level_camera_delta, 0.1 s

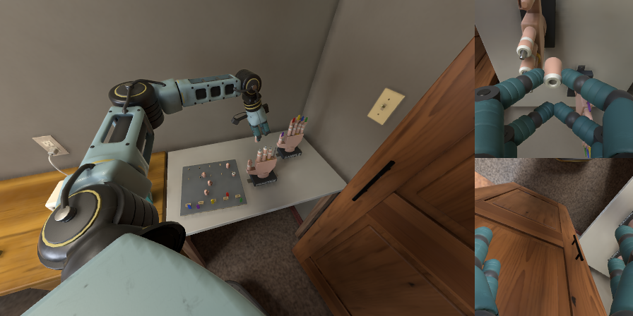R 364 47 67, 0 100 0, -78 0 63, 112, tips 19 -66 131, 19 66 131, -19 66 131, -19 -66 131. L 96 396 521, 30 95 9, -28 0 96, 12, tips 19 13 130, 19 -15 131, -19 -6 128, -19 6 127. Base. Head 39 46. Camera 652, 0 72 70, 100 0 0

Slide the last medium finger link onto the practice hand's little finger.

R500500500500500500500 L540485493500500499488t500490496i500516493m500507497r500493497 B500500500 E499500
